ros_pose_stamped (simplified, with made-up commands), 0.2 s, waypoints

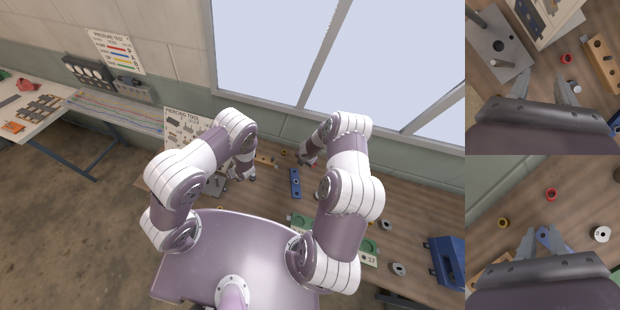R 539 -265 130, 35 -25 -90, -58 -81 0, 28. L 388 93 130, 33 27 -91, 62 -79 -1, 49. Base. Camera 11 16 892, 53 12 -84, 21 -98 0
right_pose: {position: {x: 0.5389, y: -0.2648, z: 0.1296}, orientation: {x: 0.929, y: -0.299, z: 0.208, w: 0.068}}
right_gripper: {position: 0.0284}
left_pose: {position: {x: 0.3884, y: 0.0930, z: 0.1300}, orientation: {x: -0.923, y: -0.318, z: -0.203, w: 0.074}}
left_gripper: {position: 0.0485}
base: {forward: 0.0000, left: 0.0000, turn_left: 0.000}

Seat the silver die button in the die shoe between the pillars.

right_pose: {position: {x: 0.5389, y: -0.2657, z: 0.1292}, orientation: {x: 0.929, y: -0.300, z: 0.207, w: 0.068}}
left_pose: {position: {x: 0.3882, y: 0.0920, z: 0.1299}, orientation: {x: -0.923, y: -0.317, z: -0.204, w: 0.075}}
base: {forward: 0.0417, left: 0.0293, turn_left: -0.112}
